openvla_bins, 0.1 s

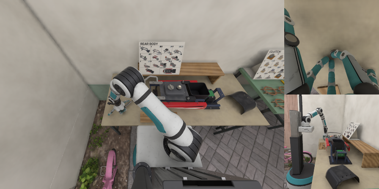R -202 161 953, 7 54 84, 92 -36 16, 157, tips 0 -127 121, 11 -4 146, 69 95 129, -10 13 147, -15 -5 147. Base. Head 0 57. Camera 906, 0 -54 -84

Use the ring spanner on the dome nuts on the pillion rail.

127 128 128 128 128 128 254 128 128 128 128 128 128 128 128 128 128 128 128 128 128 128 128 128 128 128 128
